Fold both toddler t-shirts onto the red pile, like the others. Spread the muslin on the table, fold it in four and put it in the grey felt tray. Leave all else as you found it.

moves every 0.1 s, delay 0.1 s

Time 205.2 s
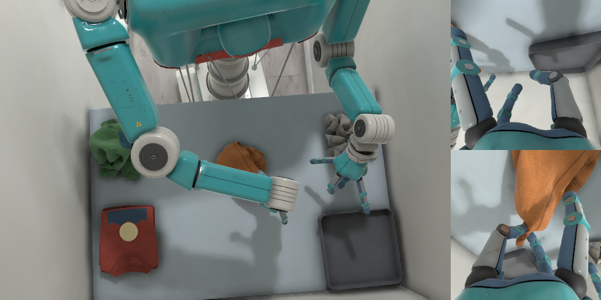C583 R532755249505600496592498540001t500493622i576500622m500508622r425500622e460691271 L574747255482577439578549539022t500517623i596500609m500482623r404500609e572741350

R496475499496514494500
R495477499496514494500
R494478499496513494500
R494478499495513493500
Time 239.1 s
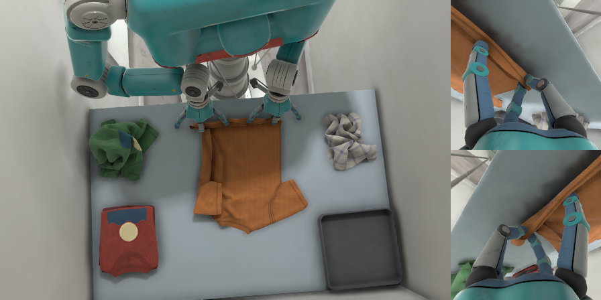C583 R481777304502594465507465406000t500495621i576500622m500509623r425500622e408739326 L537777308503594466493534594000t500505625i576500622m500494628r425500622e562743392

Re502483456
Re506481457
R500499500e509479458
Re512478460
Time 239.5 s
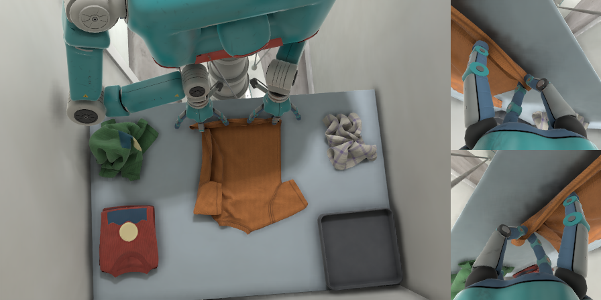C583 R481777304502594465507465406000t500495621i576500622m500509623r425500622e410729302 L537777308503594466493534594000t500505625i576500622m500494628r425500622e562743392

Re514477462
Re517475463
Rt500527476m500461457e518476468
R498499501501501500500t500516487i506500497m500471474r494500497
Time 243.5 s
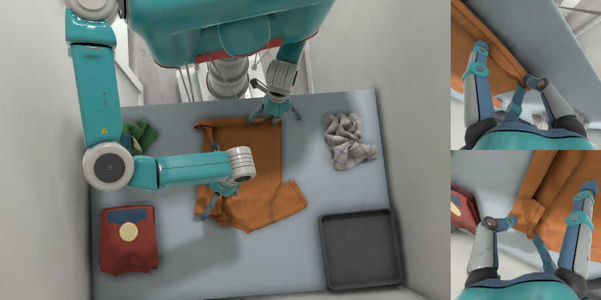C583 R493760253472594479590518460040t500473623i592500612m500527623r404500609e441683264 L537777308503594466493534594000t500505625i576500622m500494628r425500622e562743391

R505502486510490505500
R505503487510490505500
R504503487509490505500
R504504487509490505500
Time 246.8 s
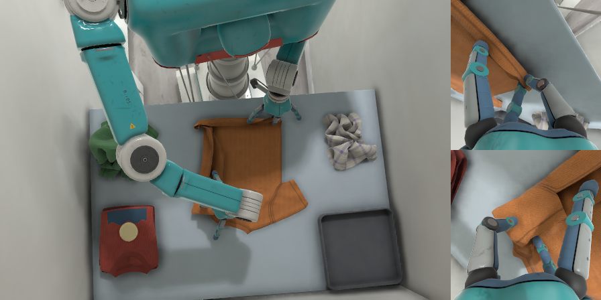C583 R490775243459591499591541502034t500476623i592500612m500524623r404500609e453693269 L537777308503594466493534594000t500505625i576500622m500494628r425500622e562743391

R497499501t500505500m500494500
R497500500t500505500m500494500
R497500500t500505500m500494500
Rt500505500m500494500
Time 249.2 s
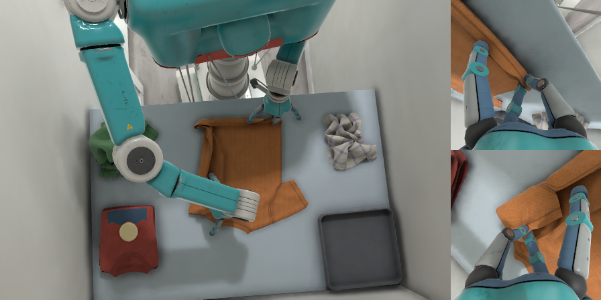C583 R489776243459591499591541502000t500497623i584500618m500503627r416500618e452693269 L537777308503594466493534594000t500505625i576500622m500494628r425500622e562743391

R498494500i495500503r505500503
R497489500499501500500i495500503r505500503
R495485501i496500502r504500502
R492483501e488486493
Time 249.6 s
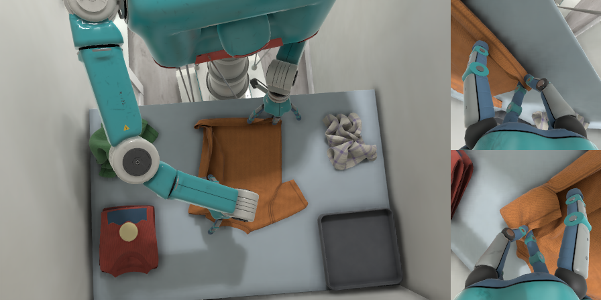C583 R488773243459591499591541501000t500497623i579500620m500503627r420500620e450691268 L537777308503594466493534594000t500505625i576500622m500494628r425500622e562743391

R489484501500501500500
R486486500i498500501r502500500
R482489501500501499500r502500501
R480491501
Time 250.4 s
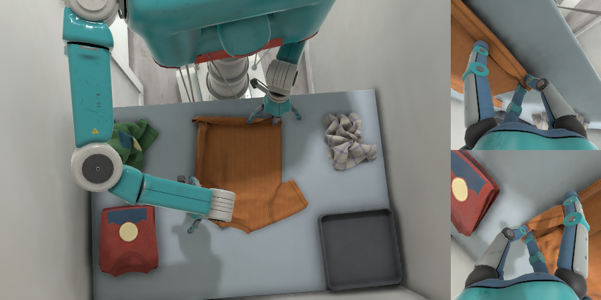C583 R473765243460592499592540500000t500497623i576500622m500503627r425500622e434683264 L537777308503594466493534594000t500505625i576500622m500494628r425500622e562743391

R479505502500502499500
R480508502
R481511502500502499500
R482512502500502499500
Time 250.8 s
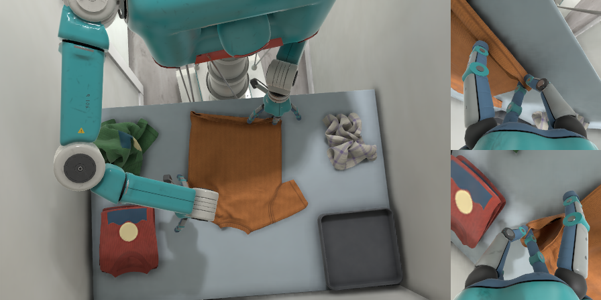C583 R464769244462593500593538497000t500497623i576500622m500503627r425500622e424684265 L537777308503594466493534594000t500505625i576500622m500494628r425500622e562743391

R484512500500503500500
R488510500500503500500
R491507499500502500500
R494504500
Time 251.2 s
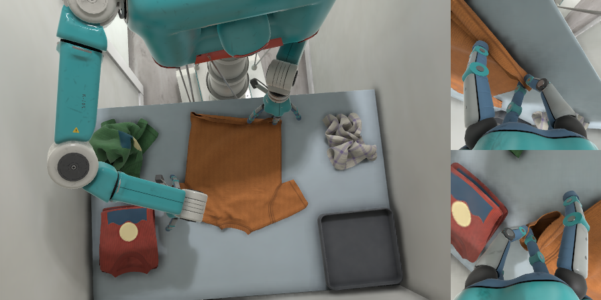C583 R458773244462593502592538494000t500497623i576500622m500503627r425500622e420686266 L537777308503594466493534594000t500505625i576500622m500494628r425500622e562743391

R498502500500501500500
hold
hold
hold
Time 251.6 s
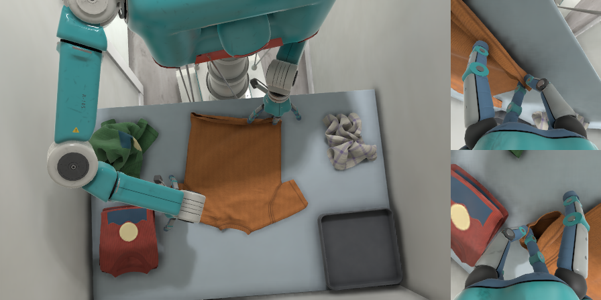C583 R458774244463593502592538493000t500497623i576500622m500503627r425500622e420687266 L537777308503594466493534594000t500505625i576500622m500494628r425500622e562743391

hold
R498498501 L500499504502500500500t500465468i501500499m500553444r499500499
R496498502 L500500508503500501500t500479482i508500496m500539467r492500496
R495499502 L500500510503500501500t500503495i512500493m500515486r486500492
R496499502e499497499 L500500510503500500500t500516499i514500491m500487496r484500491
R497499502 L500500509503500500500t500517499i510500493m500480496r487500491
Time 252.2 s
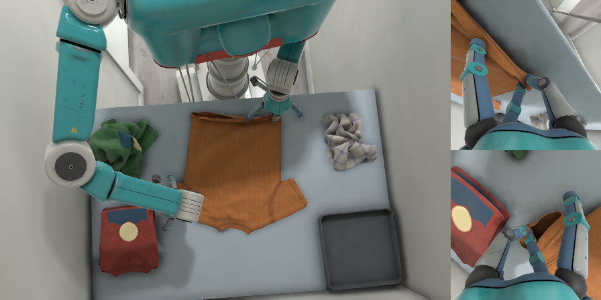C583 R456774244463593502592538493000t500497623i576500622m500503627r425500622e419686267 L537777310502595469493531595000t500506624i582500619m500495627r419500619e562742393

R497498501 L500500509502500500500t500515500i510500492m500478496r490500492
R497499501 L500499510502500500500t500506500m500488499e504500504
R497499501 L500499510502500500500t500500501m500497500e504500504
R498499502 L500499509t500497501m500501502
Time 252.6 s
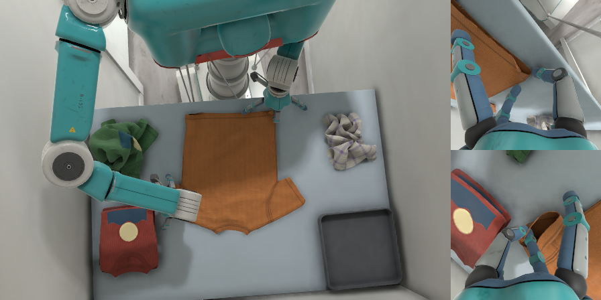C583 R455774244463593502592538493000t500497623i576500622m500503627r425500622e418685266 L537778315502596473493527596033t500523623i595500610m500477621r405500609e563742395

L499499508501500500500t500498500
R499499501 L499495506500501500500m500502501
L498491502498503499500
L496486500495505498500
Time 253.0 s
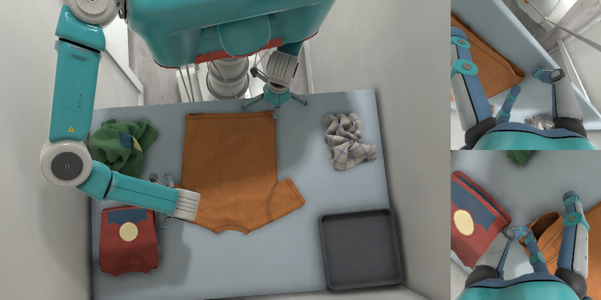C583 R454774245462593502592538493000t500497623i576500622m500503627r425500622e417685266 L536777318502596473494527596029t500521623i596500609m500479623r404500608e563742397

L493483498494507498500
L490483496495508500500
L487486494497509502500
L485488491499509503500
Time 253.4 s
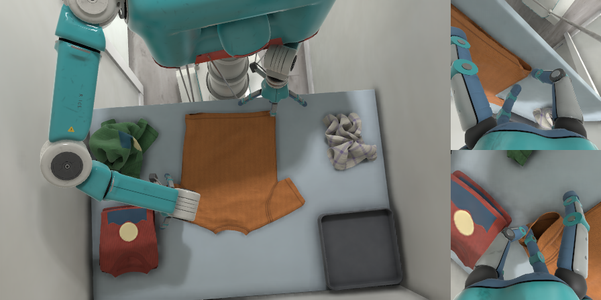C583 R454774245462593502592538493000t500497623i576500622m500503627r425500622e417685266 L534771317501594466503534594028t500521623i596500609m500479623r404500608e564742396

L483489488500509503500
L481491486500509503500
L479492484499509503500
L480494483499508503500
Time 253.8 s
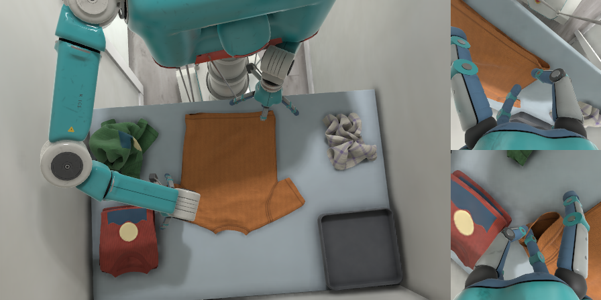C583 R454774245462593502592538493000t500497623i576500622m500503627r425500622e417685266 L526767311492594466514535593028t500521623i596500609m500479623r404500608e562743389

L481495483499507503500
L484497486500506502500
L489498490500504501500
L494499495
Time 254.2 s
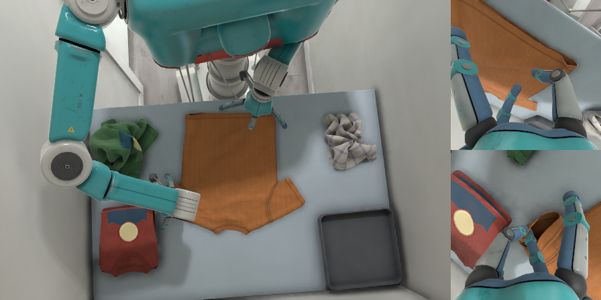C583 R454774245462593502592538493000t500497623i576500622m500503627r425500622e417685266 L517765304485593467524536590028t500521623i596500609m500479623r404500608e558744379

hold
hold
hold
R501499500 L501499501
R502499499 B500500498
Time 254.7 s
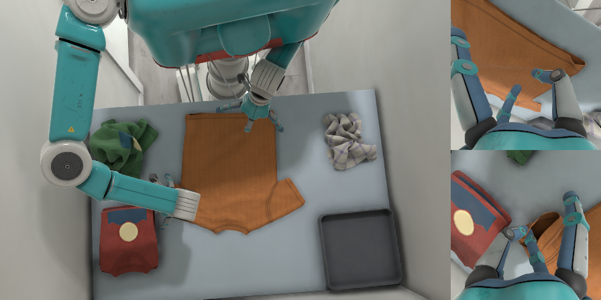C583 R454774245462593502592538493000t500497623i576500622m500503627r425500622e417685266 L516765303484593467524537590028t500521623i596500609m500479623r404500608e558744379

R502498499500499500500 L502499500 B499500495
R502498498 L502499499500499501500 B498500491
R503498498 L502498499 B498500487
R504498498500499500500 L502498500500499500500 B498500484
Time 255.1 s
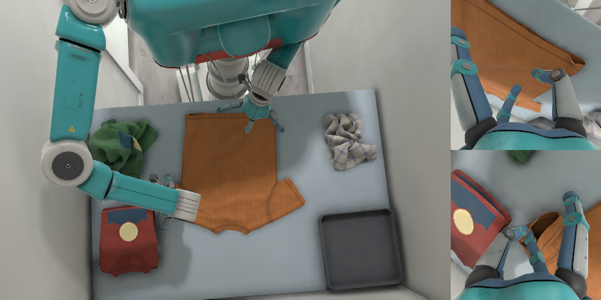C583 R454774245462593502592538493000t500497623i576500622m500503627r425500622e417686268 L517765303483593467524537590028t500521623i596500609m500479623r404500608e559744378

R506499496500498500500 L503499500500498500500 B498499482
R509499494500498500500 L504499499500498500500 B497498481
R512499492500497500500 L505499499500497500500 B496498479
R513498492500497500500 L506499499500497500500 B496497477
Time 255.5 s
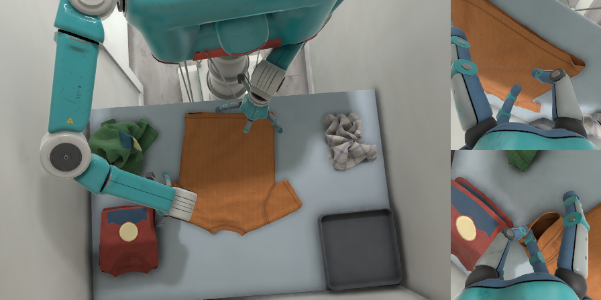C583 R452774246462593503592538491000t500497623i576500622m500503627r425500622e417686272 L516765303483593467526537589028t500521623i596500609m500479623r404500608e560744377

R514498492500497500500 L507498499500496500500 B497496476
R515499490499496499500 L507499498500496500500 B496496475
R515499489499496500500 L507499498500496500500 B496495474
R516498490500496500500 L508499500499496499500 B496494472
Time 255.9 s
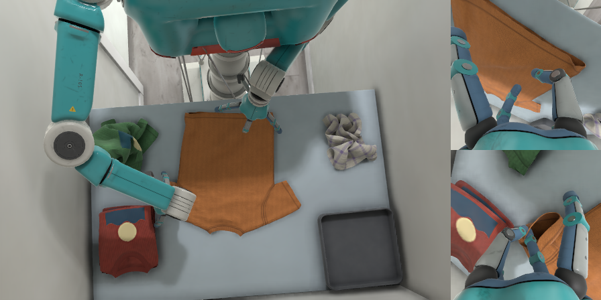C583 R451774246463593503592537491000t500497623i576500622m500503627r425500622e418688279 L515765302482593468527536589028t500521623i596500609m500479623r404500608e561744375

R516498490500496500500 L508499500499496499500 B496493473
R517499489500496500500 L508499499500496500500 B495493473
R516499490500496500500 L508498499500496500500 B496492472
R515498491499496500500 L507498499500496500500 B496491472
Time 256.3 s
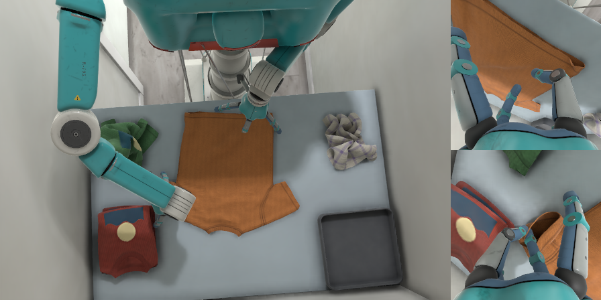C583 R451774246463593504592538490000t500497623i576500622m500503627r425500622e422689285 L515765303483593467527537589028t500521623i596500609m500479623r404500608e563744374

R514499491499496500500 L507499499500496500500 B496490475
R516499490500496500500 L508499499500496500500 B497489476
R515498492500496500500 L507499501500496500500 B497489477
R514498492500496500500 L506499500500496500500 B497488482
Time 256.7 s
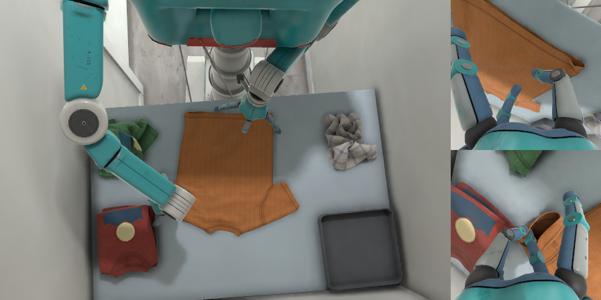C583 R450774246462593504592538490000t500497623i576500622m500503627r425500622e426690290 L515765302482593467528537589028t500521623i596500609m500479623r404500608e564744373

R513498494499497500500 L506499501500496500500 B498487482
R511498496499497500500 L505498501 B499487484
R509499496 L504498501500498500500 B500486488
R507499496500498500500 L504499501500498500500 B500486492
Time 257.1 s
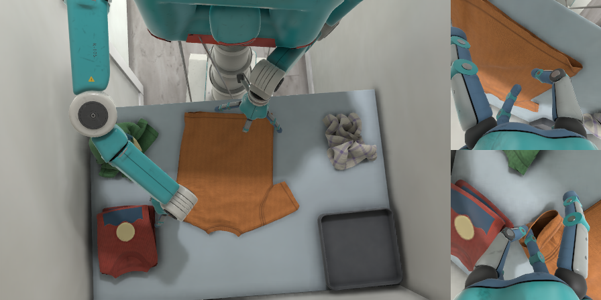C583 R452774246462593503592538491000t500497623i576500622m500503627r425500622e429691294 L515765303483593467527536589028t500521623i596500609m500479623r404500608e565744373

R507499497500498500500 L504499502500498500500
R507498498500498500500 L503499502
R505498499 L502499501500499500500
R503498499 L501499501500499500500
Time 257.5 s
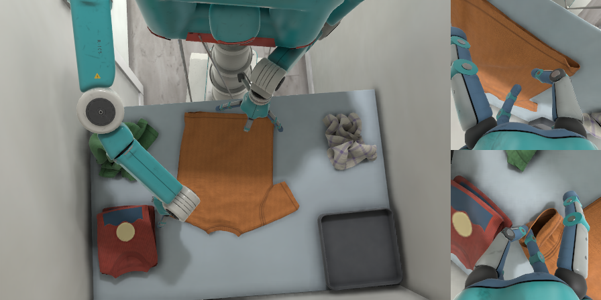C583 R454774246462593503592538493000t500497623i576500622m500503627r425500622e433692295 L516765303483593467525536590028t500521623i596500609m500479623r404500608e566744374

R502499500 L501499501
hold
R501499500500499500500
hold
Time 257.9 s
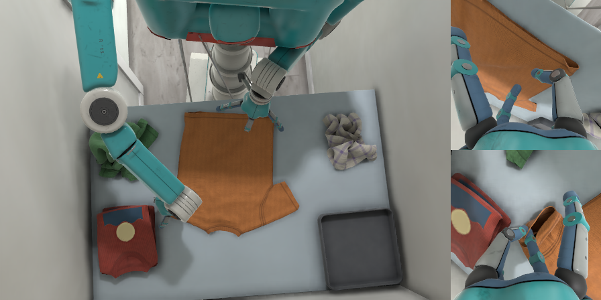C583 R454774246462593502592538493000t500497623i576500622m500503627r425500622e434692295 L516765304483593467525536590028t500521623i596500609m500479623r404500608e566744374

hold
B500500500
Le510502491
Le524504476
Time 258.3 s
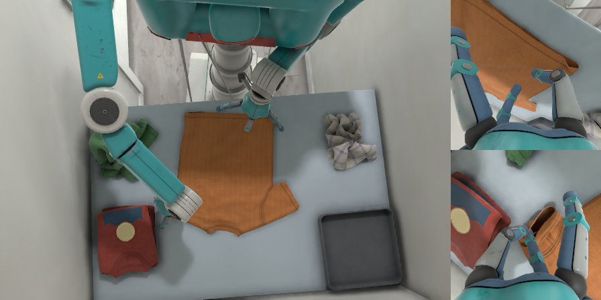C583 R454774246462593502592538494000t500497623i576500622m500503627r425500622e434692296 L516765304483593467525536590028t500521623i596500609m500479623r404500608e567744373

R501499500 Le532504466
Le533501462
L501499501e531497461
Le529494460
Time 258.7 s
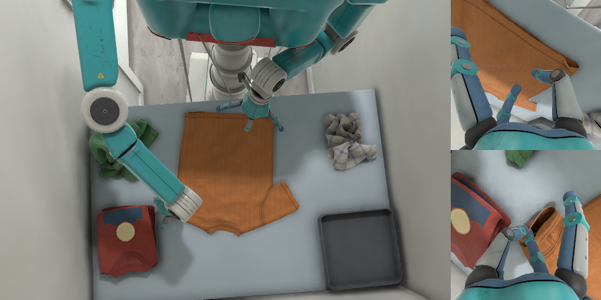C583 R454774245462593502592538493000t500497623i576500622m500503627r425500622e434692295 L516765303483593467525537590028t500521623i596500609m500479623r404500608e581744357

Le526491458
Le523489457
L500499500e520486458
R500498501 L500499500e517483458
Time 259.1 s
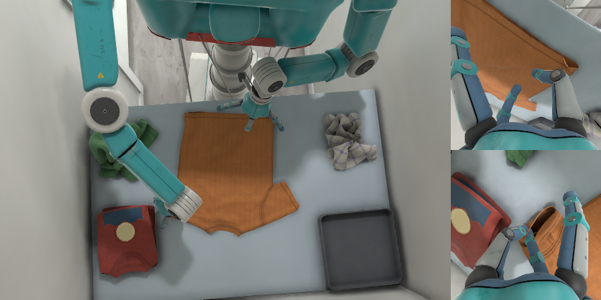C583 R454774245462593502592538494000t500497623i576500622m500503627r425500622e434692295 L516765304483593467525537590028t500521623i596500609m500479623r404500608e589741343

Le512482462
L497499500501502499500
L491499500501505499500
L485499501501509499500
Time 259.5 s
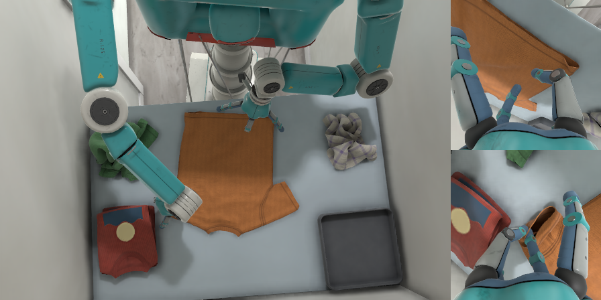C583 R454774245462593502592538494000t500497623i576500622m500503627r425500622e434692295 L515765303483593468527536589028t500521623i596500609m500479623r404500608e593735328

L481499500501512499500
L479499499502514498500e485494482
L478499499502516498500
L477500500502516498500
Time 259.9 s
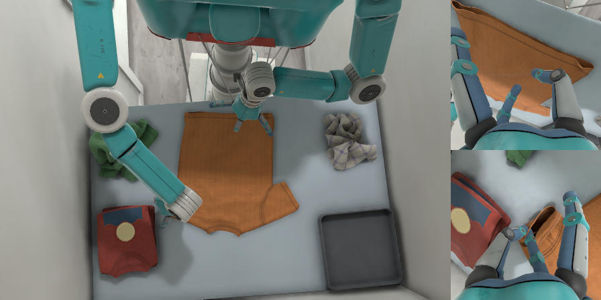C583 R454774245462593502592538494000t500497623i576500622m500503627r425500622e434692295 L507765303480594473544533584028t500521623i596500609m500479623r404500608e586733321

L478500501502516498500
L479499501502516498500
R499499501 L479500500502515498500
L480500500503515497500
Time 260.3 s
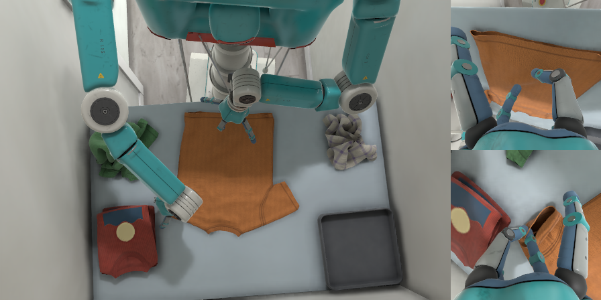C583 R455774245462593502592538494000t500497623i576500622m500503627r425500622e434692295 L497766303478596481564529571028t500521623i596500609m500479623r404500608e579730315

L481500501503515497500
L482500501502516497500
L483501501501516497500
L483500501501515496500
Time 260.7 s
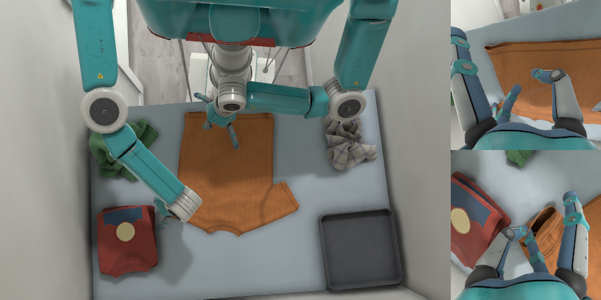C583 R454774245462593502592538494000t500497623i576500622m500503627r425500622e434692295 L489767303479597490580523555028t500521623i596500609m500479623r404500608e571726310

L482500502501514495500
L481501503500514495500
L481501504500515494500
L482501504501515494500
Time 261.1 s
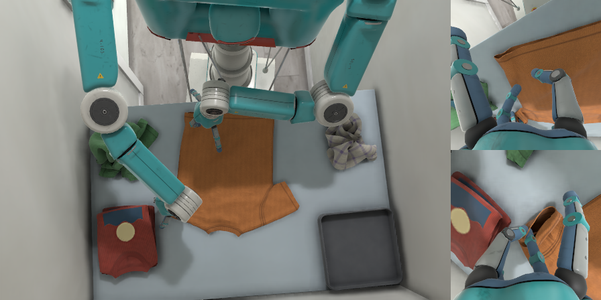C583 R454774245462593502592538494000t500497623i576500622m500503627r425500622e434692295 L481768304484599495592516537028t500521623i596500609m500479623r404500608e560722306

L484502504501515494500
L485503503500515495500
L487503503500514495500
L490505503501514494500
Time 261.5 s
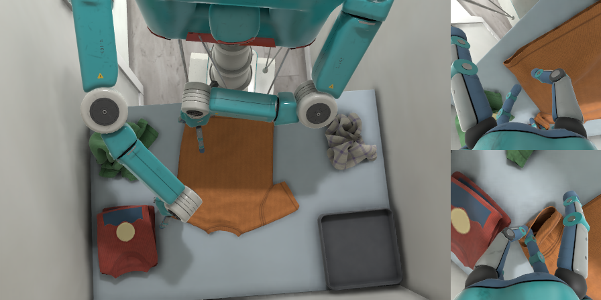C583 R454774245462593502592538494000t500497623i576500622m500503627r425500622e434692295 L474769306492600498599508515028t500521623i596500609m500479623r404500608e550717305

L493507502501514495500
L495510501500511496500
L498513501500507497500
L500515501
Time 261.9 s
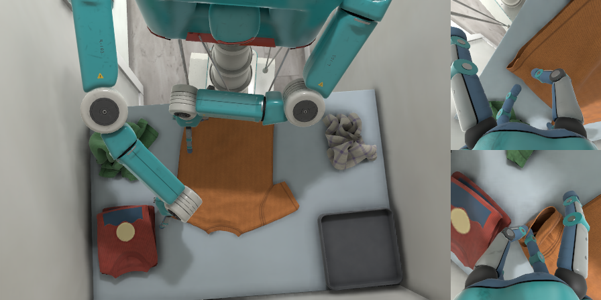C583 R454774245462593502592538494000t500497623i576500622m500503627r425500622e434692295 L472773306500600500600500497028t500521623i596500609m500479623r404500608e544715306

L500514501500501500500e499499499
L501508501e499497497
hold
hold
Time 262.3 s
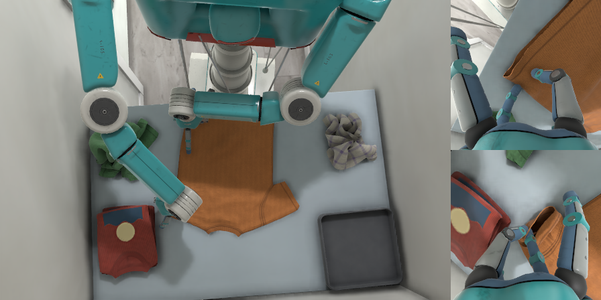C583 R454774245462593502592538494000t500497623i576500622m500503627r425500622e434692295 L472778306500600500600500495028t500521623i596500609m500479623r404500608e543715306

hold
hold
hold
L500500501
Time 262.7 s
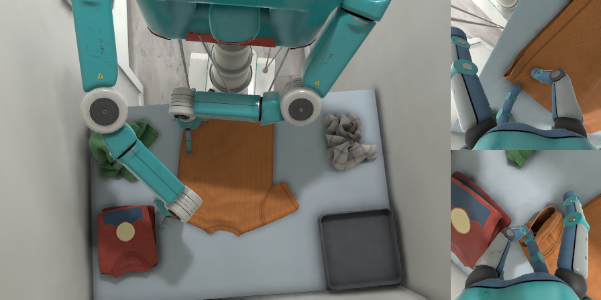C583 R454774245462593502592538494000t500497623i576500622m500503627r425500622e434692295 L472778306500600500600500495028t500521623i596500609m500479623r404500608e543715306

L500501501
L500501501
L500501500
L500501500
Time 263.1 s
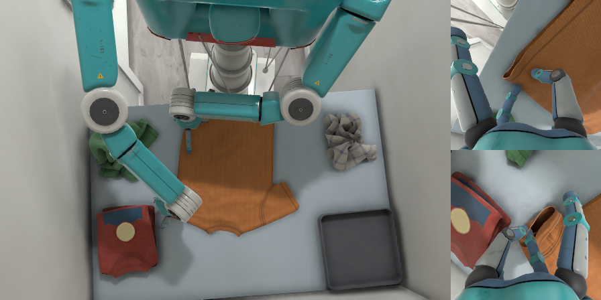C583 R454774245462593502592538494000t500497623i576500622m500503627r425500622e434692295 L472779307500600500600500495028t500521623i596500609m500479623r404500608e543715306

L500501501
L500501501
L500501501e499497498
L500502501
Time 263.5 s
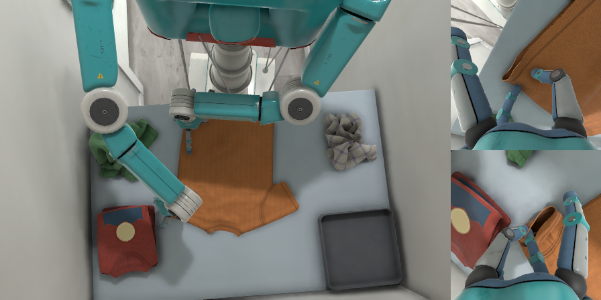C583 R454774245462593502592538494000t500497623i576500622m500503627r425500622e434692295 L472780307500600500600500495028t500521623i596500609m500480623r404500608e543715306

hold
Lm500499500
L501501500
hold
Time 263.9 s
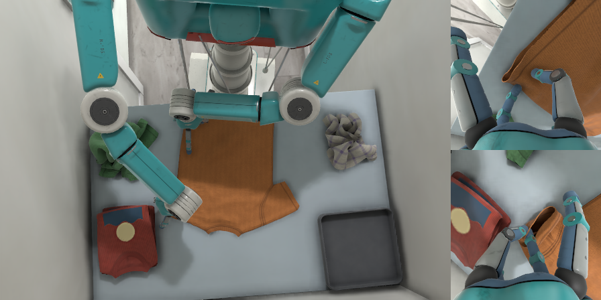C583 R454774245462593502592538494000t500497623i576500622m500503627r425500622e434692295 L471780307500600500600500495027t500521623i596500609m500480623r404500608e543715306

hold
Lt500496500m500504500
L502501500
L503501500t500496500
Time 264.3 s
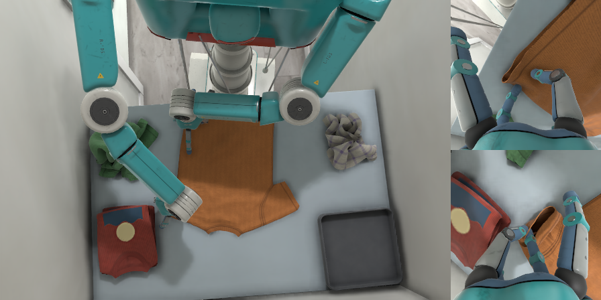C583 R454774245462593502592538494000t500497623i576500622m500503627r425500622e434692295 L472781306500600500600500495023t500518623i596500609m500482623r404500608e543715306

L504501501t500496501m500504501
L504502501t500496501
L504502501t500496501m500504501
L504502501t500496500m500504500
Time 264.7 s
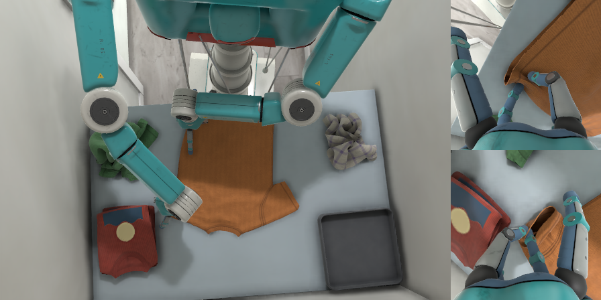C583 R454774245462593502592538494000t500497623i576500622m500503627r425500622e434692295 L473780306500600500600500495012t500512623i596500609m500487623r404500608e544715305

L503502501t500496500m500504500
L503501501t500496500m500504500
L504501500t500496501m500504501
L504502500t500496500m500504500
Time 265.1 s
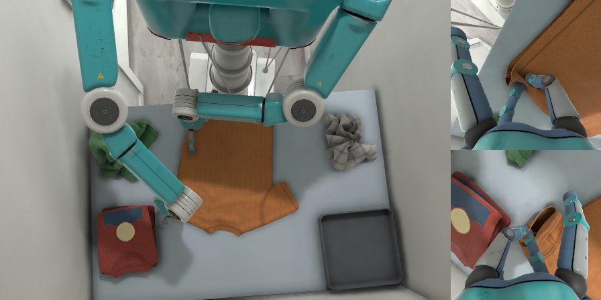C583 R454774245462593502592538494000t500497623i576500622m500503627r425500622e434692295 L474780306500600500600500495005t500508623i596500609m500490623r404500608e545715305

Lt500496500m500505500
Lt500495500m500501500
L502502501t500497498m500505497
Lt500483488i497500503m500525482r503500503
